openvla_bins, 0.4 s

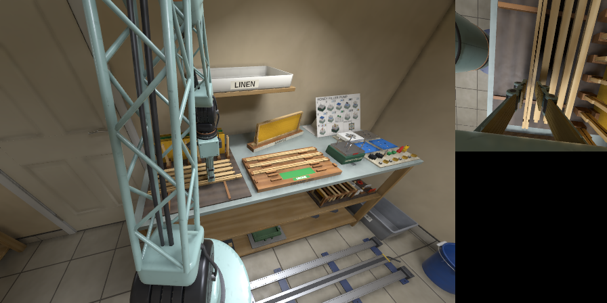R -87 120 767, 0 80 60, -25 -59 77, 25. Base. Head -106 37. Camera 629, 0 -80 -60

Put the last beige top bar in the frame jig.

129 137 134 128 128 128 37 128 128 128 128 128
